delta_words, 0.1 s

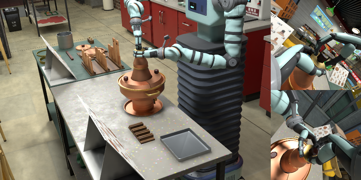R -20 562 1689, -1 100 2, -5 2 -100, 33, tips 12 16 104, 18 62 105, 3 62 105. L -19 584 1688, -61 4 79, 79 -9 61, 52, tips 13 -7 105, 18 -71 105, 4 -72 106. Base. Camera 1687, -3 44 90, 100 7 0

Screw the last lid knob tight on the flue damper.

R left 1 up 1 near 1 ccw 23 tipright 1 close 1t500500500i500500500m500500500 L right 0 tipaway 0 close 15t501480498i500515498m501507499 B500500500
